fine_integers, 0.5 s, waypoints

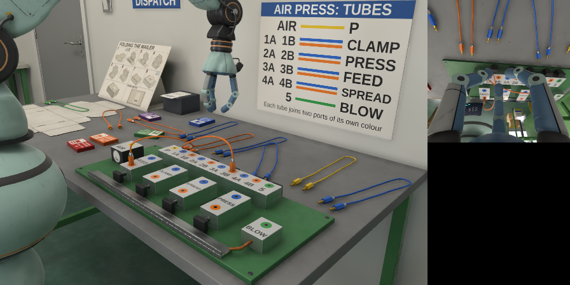R 464 -224 149, -17 -1 -99, -58 -81 11, 27, tips 0 -21 147, 19 11 146, -19 11 147. Base. Camera -382 -778 406, 78 52 -34, 55 -83 0
46421,-22372,14859,29217,-9472,-2482,2664,0,-2085,14697,1866,1088,14640,-1856,1086,14650,0,0,0

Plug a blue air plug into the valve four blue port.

50533,-24352,6594,30801,-6090,-156,2659,0,-2093,14696,1925,1088,14713,-1826,1079,14640,-11,-12,-4
